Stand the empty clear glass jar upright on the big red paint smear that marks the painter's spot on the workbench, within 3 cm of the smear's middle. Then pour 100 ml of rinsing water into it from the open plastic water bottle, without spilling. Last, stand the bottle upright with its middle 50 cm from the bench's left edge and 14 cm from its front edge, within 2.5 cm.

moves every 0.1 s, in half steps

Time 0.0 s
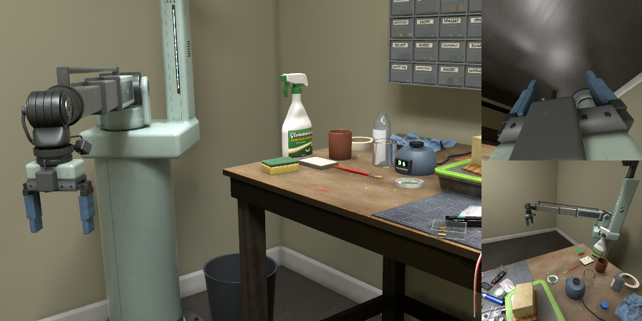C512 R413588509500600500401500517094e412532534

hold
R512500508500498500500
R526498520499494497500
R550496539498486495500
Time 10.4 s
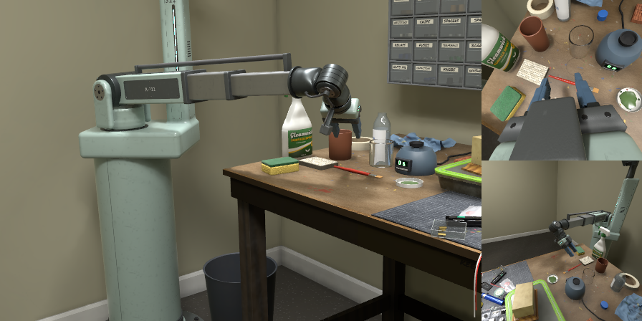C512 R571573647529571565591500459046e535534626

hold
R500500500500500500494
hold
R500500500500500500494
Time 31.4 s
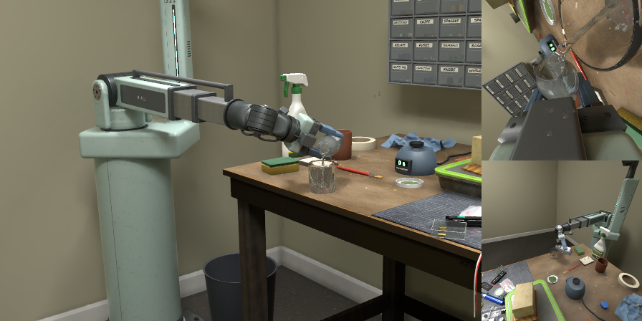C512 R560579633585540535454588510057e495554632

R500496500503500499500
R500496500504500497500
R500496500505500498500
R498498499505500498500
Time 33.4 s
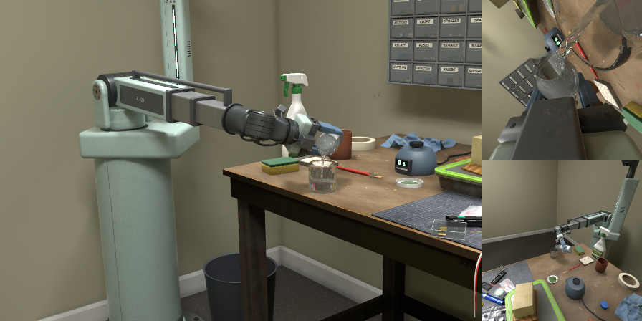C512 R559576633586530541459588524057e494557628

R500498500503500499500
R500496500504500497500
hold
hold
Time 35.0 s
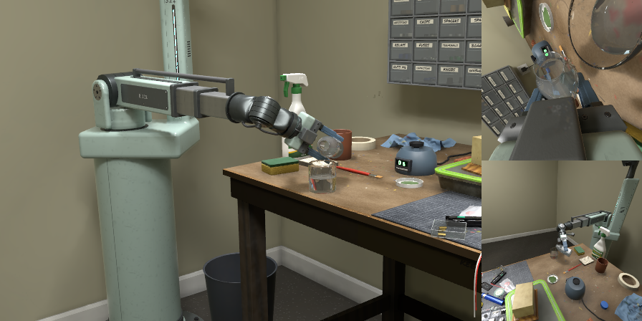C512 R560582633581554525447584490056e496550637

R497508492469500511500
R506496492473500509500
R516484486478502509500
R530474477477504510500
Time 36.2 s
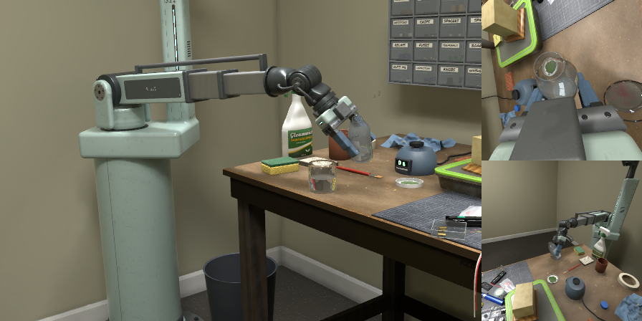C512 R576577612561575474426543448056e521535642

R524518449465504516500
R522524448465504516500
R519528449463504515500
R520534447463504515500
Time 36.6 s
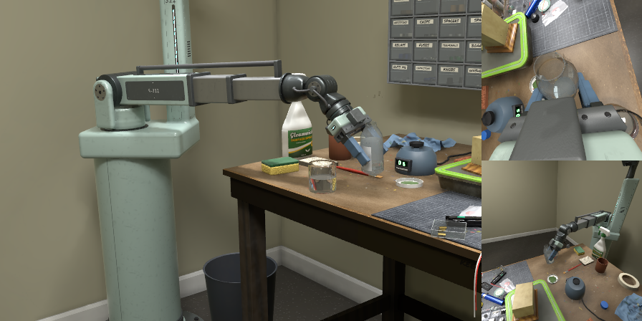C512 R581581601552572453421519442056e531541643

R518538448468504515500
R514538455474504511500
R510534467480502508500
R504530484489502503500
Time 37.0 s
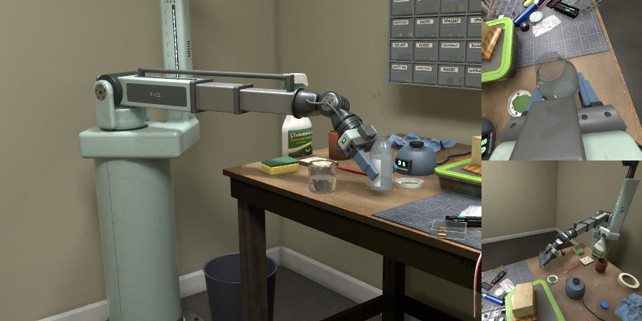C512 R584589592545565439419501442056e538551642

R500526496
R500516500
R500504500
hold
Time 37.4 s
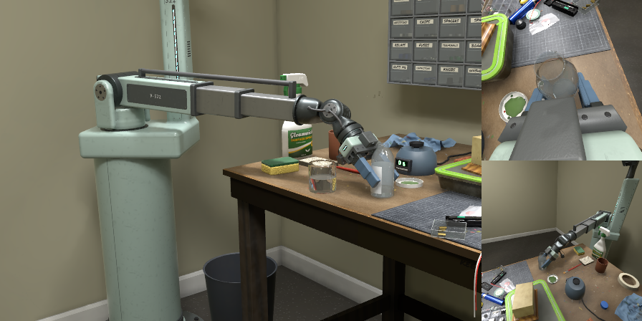C512 R584593591544564437418500442056e538554642

hold
R500500500500500500524
hold
hold
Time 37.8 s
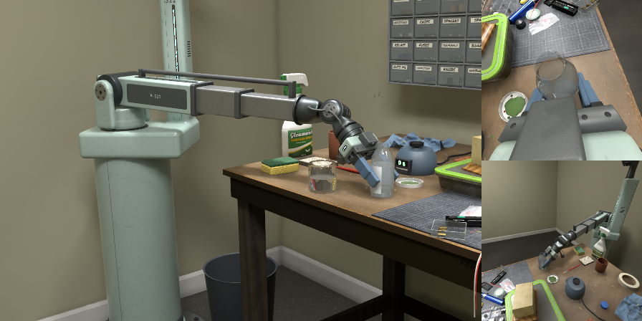C512 R584593591544564437418500442056e538554642

hold
hold
hold
hold
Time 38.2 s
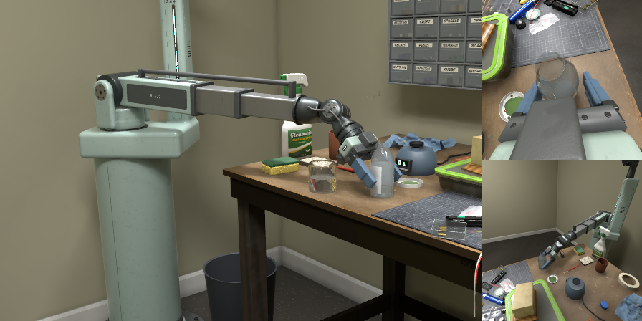C512 R584593591544564437418500442080e538554642

hold
R497496505500500500514
R492488512
R484476523
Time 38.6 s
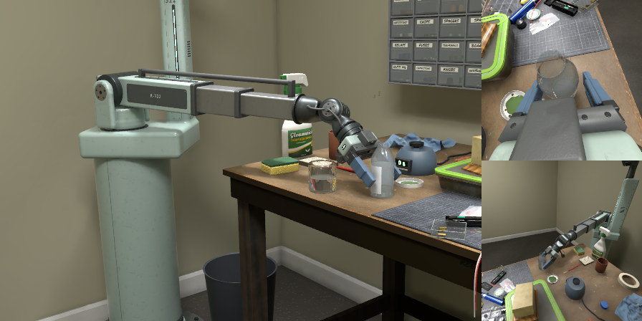C512 R583592592544564437418500442081e538553643

R475464535502500501500
R471450539506500505500
R472434537512500508500
R476422533517500511500
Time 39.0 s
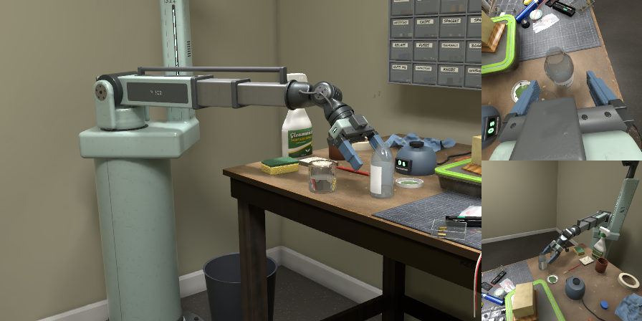C512 R578581600542568440418500442094e533543648

R480416530520500513500
R482416527520500515500
R485422520516500513500
R488434514513500509500
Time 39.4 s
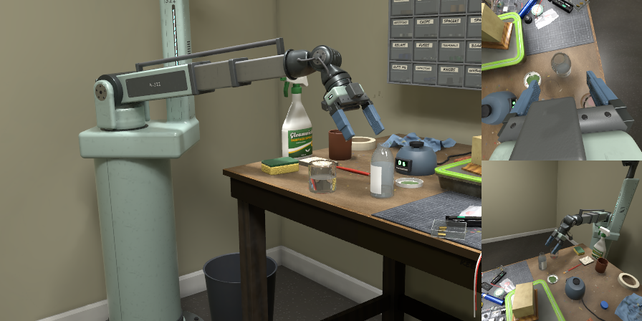C512 R574564605535579450418500442094e533522648

R493454510508500506500
R497472505
R499488502502500501500
hold
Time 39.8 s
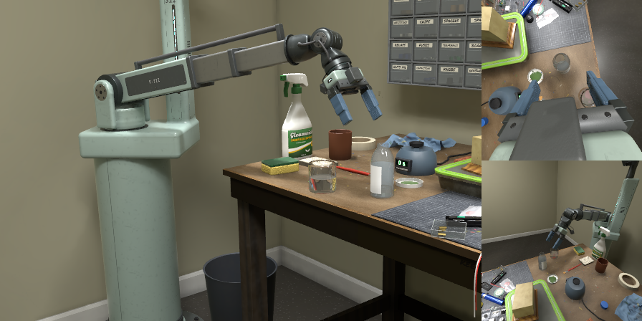C512 R573557607533582453418500442094e534515648

hold
hold
hold
hold
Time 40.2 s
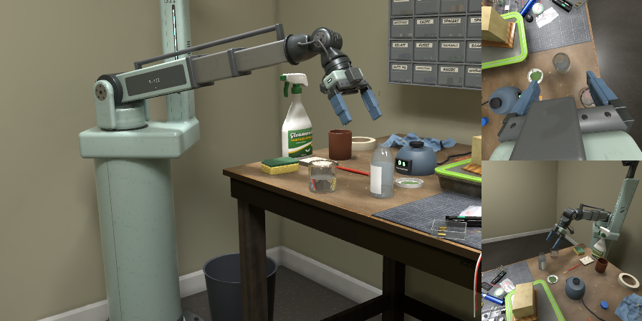C512 R573557607533582453418500442094e534515648

hold
hold
hold
hold
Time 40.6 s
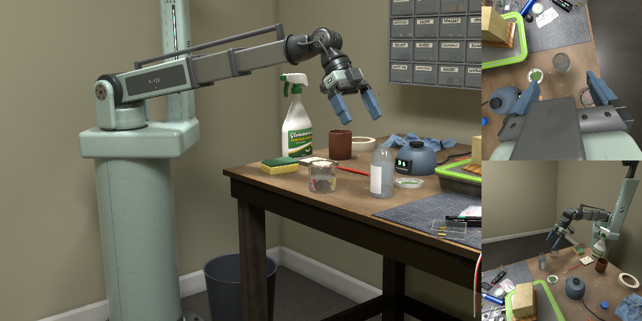C512 R573557607533582453418500442094e534515648

hold
hold
hold
hold
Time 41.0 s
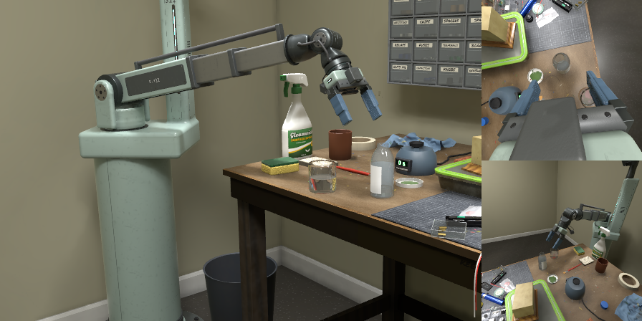C512 R573557607533582453418500442094e534515648

hold
hold
hold
hold
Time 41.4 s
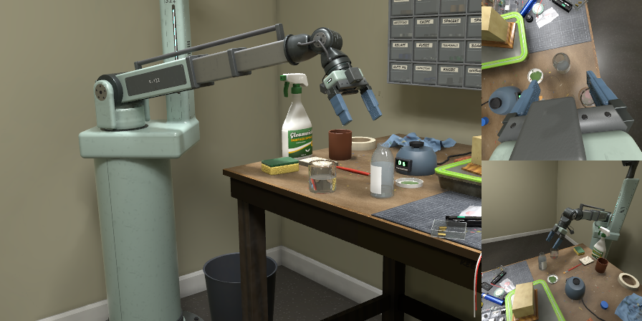C512 R573557607533582453418500442094e534515648

done
